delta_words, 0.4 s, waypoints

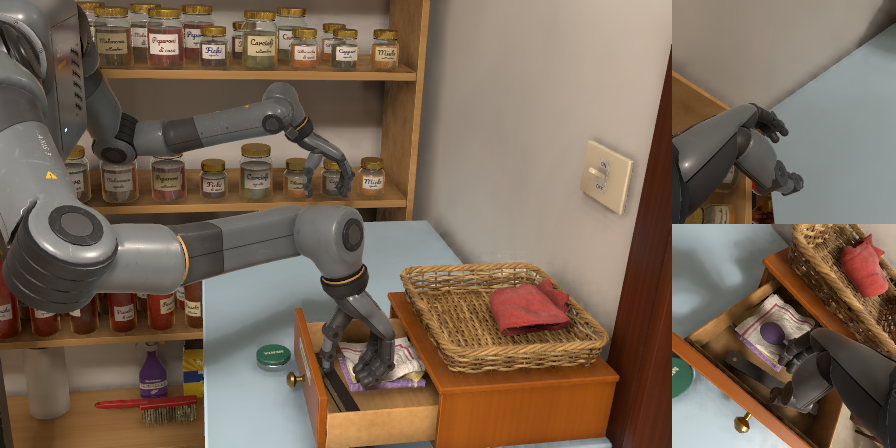R 35 568 900, -32 94 -10, 90 34 27, 34, tips 17 23 123, 26 75 125, 6 72 124, -15 71 121. L -1 503 1508, 0 100 -1, -96 0 -28, 62, tips 17 -7 123, 27 -86 124, 6 -86 125, -16 -86 121. Base. Camera 630, 1 36 93, 100 -4 0

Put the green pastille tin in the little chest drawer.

R left 1 up 47 away 6 tipaway 2 ccw 4 tipright 5 open 1t500498500i500498500m500501500r500502500 L right 0 close 1t500500500i500500500m500500500r500500500 B500500500
